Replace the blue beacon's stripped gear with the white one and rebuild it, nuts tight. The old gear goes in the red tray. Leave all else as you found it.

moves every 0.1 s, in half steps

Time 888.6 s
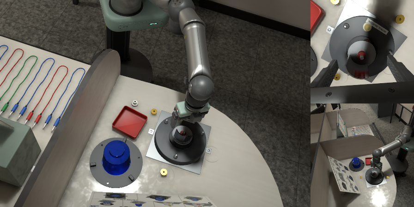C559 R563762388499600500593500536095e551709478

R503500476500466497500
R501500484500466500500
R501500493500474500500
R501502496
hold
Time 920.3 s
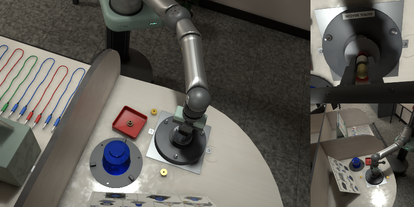C559 R563774385500600500596500471021e550718475

R500520500
R500522500
R500524500
R500520500
hold
R500510500
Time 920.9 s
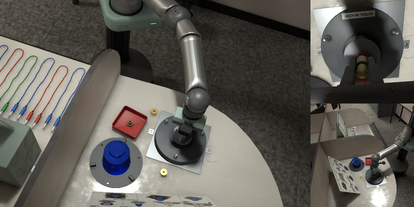C559 R563775385500600499596500471021e550718475

R500504500
R500500500
R500496500
hold
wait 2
R500496500499500499540
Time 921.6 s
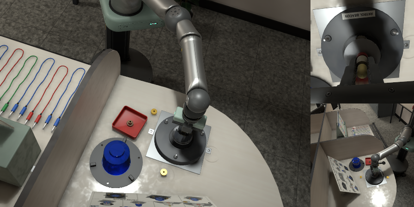C559 R563775385500600500596500471021e550718475

R500496500499500499540
R500498500500500500534
hold
hold
hold
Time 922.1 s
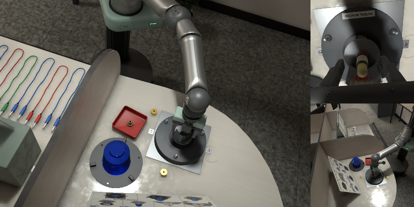C559 R563775385500600500596500471070e550718475

R500482500500498500500
R497446500499496501500
R490418505496492502500
R482406511494488500500
R468406514493486502500e513442531
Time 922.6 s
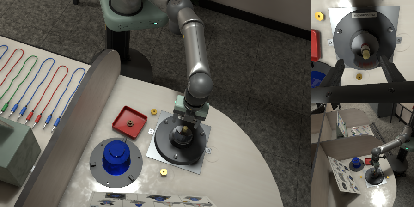C559 R560756387500600496598499479070e550708477

R450412517492486503500e516444536
R433428515490482502500e515444538
R414448511489480501500e507448531
R402472500489482501500e495460520
R400494488490482502500e482476502
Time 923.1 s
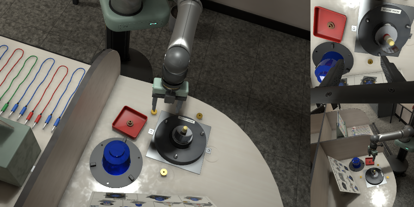C559 R538741389500599486600499496070e552694486

R401512472490482502500e471490484
R406526461490482502500e463504472
R414532452489482501500e456514463
R421538442490484499500e445524456
R429542435490484499500e437532448
